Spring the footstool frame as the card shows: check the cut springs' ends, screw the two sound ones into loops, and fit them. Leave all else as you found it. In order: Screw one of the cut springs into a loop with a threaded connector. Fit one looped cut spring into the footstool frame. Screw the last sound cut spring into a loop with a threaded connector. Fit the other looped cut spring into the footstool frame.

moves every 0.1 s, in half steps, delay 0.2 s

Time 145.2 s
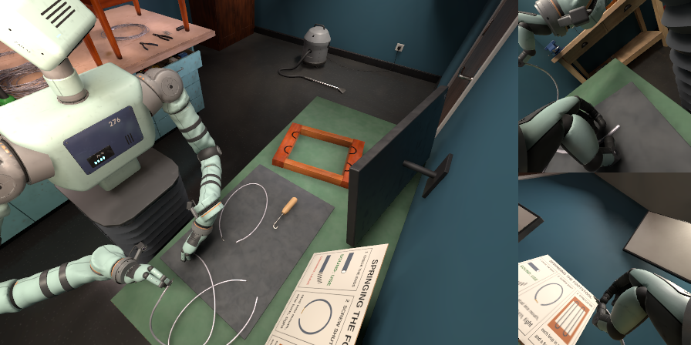C549 R445660299584544468540410481000t515532591i516543592m505536559e331654288 L443702338489599505543500590009t514476590i514445592m506463562e451670427

hold
hold
L500500502
L500502502
Li500499500
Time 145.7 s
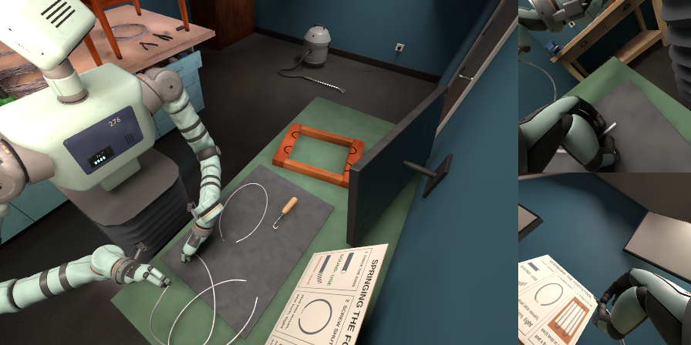C549 R445660299584544468540410481000t515532591i516543592m505536559e331654288 L443704338489599505543500590009t514476590i515446592m506463562e450670427

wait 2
Lt500495501i500504501
hold
Li500504500
Li500505500
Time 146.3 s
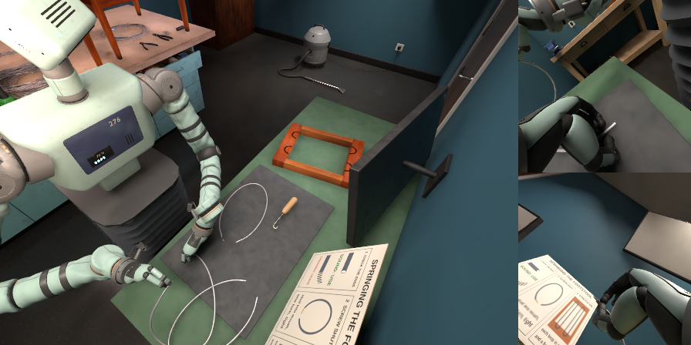C549 R446660300584544468540410481000t515532591i516543592m505536559e331654288 L443704338489599505543500590008t514476590i515446591m506463562e450670427

Li500505500
hold
Lt500498500i500505500
Lt500497500
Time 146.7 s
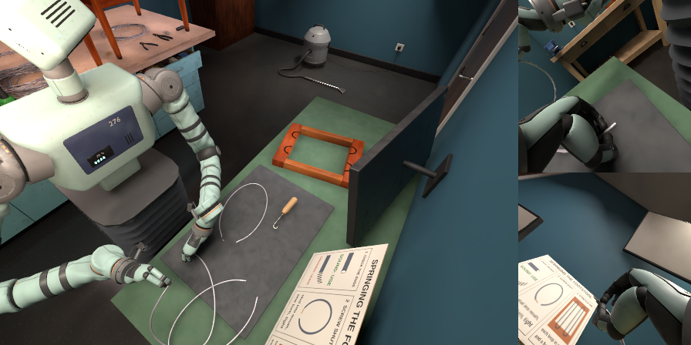C549 R446660300584544468540410481000t515532591i516543592m505536559e332654288 L443704338489599505543500590001t514471590i515452591m506463562e450670427

Li500504500
Lt500497501i500504500
Lt501497498i501503498
Lt501496498i501504498m500500499
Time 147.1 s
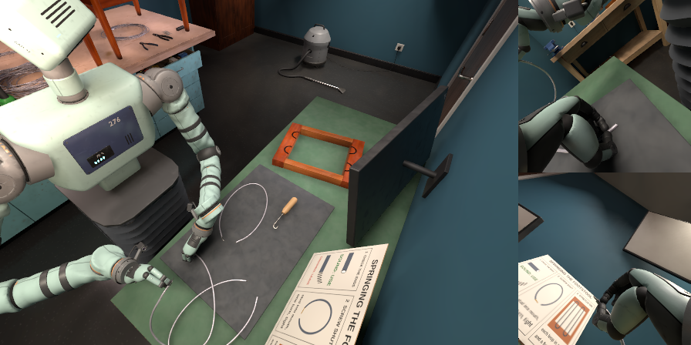C549 R445660299584544468540410481000t515532591i516543592m505536559e332654288 L443704338489599505543500590000t514469590i516456591m506463562e450670427

Lm500500498
hold
hold
hold
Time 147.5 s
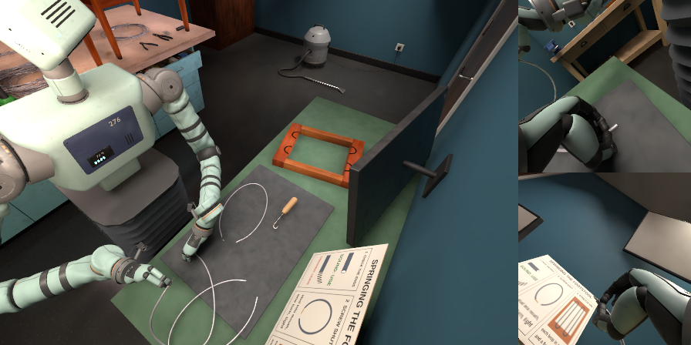C549 R446660299584544468540410481000t515532591i516543592m505536559e332654288 L443704338489599505543500590000t515469590i516456591m506463561e450670427

hold
L500498502
L500496502
L500494502
L500490502
L500484502
L500480502
L500480502
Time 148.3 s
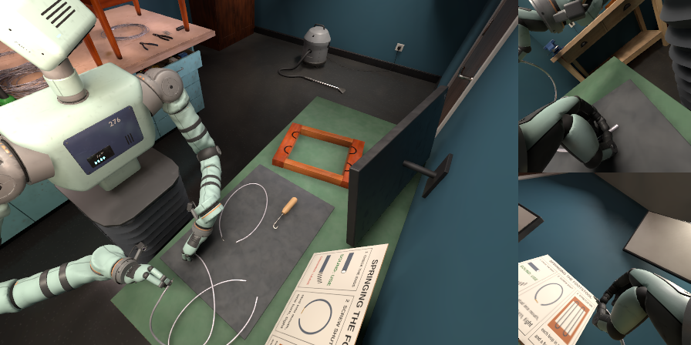C549 R446660299584544468540410481000t515532591i516543592m505536559e331654288 L443703338489599505543500590000t515469590i516457591m506463560e451670427

L500486502
hold
hold
hold
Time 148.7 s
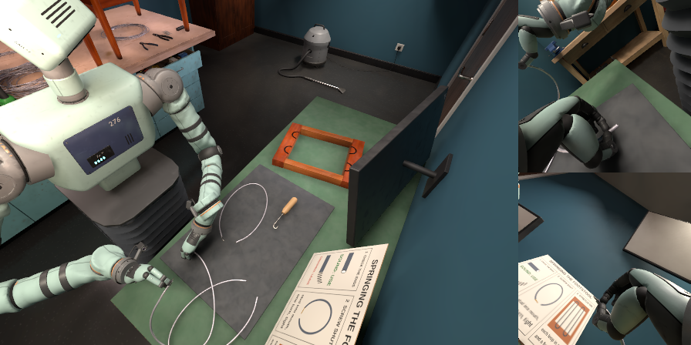C549 R446660299584544468540410481000t515532591i516543592m505536559e331654288 L443700338489599505543500590000t515469590i516457591m506463560e452669427

R501476502506500501500 L511472505501488506500
R503454503510502500500 L523446508503476511500e511496505
R505448503512504501500 L526440510503474513500e513496505
R507450506512502503500 L526440510501474515500t500495498i500504497m500500499
